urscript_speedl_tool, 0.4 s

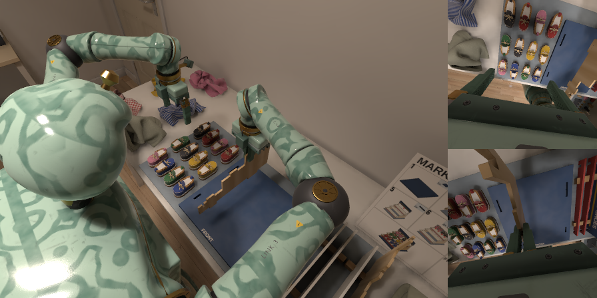R 65 589 476, 0 100 -1, 65 0 -76, 6. L -165 520 614, 0 100 0, 66 0 -75, 110. Base. Camera 799, -2 76 65, 100 2 0

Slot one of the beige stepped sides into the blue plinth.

speedl(in_tool([-0.010, -0.190, 0.076, 0.00, 0.00, 0.00]), a=5) # right
rq_move(255) # right
speedl(in_tool([0.000, -0.001, 0.000, 0.00, 0.00, 0.00]), a=5) # left
rq_move(0) # left
set_base([0.000, 0.000, 0.000])
